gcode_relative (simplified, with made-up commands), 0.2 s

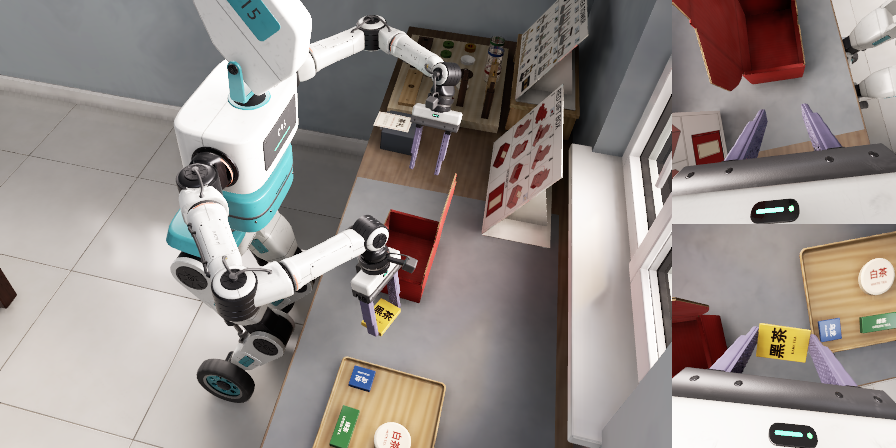R 499 -270 112, 21 -7 -98, -30 -95 0, 84. L 480 216 160, -1 -42 -91, -100 2 0, 60. Base. Camera 629 -1070 1298, -20 65 -74, 95 32 2

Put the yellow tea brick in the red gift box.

T1 G91 G1 X-9.5 Y51.3 Z5.7 A-0.3 B0.0 C6.5 S74.2
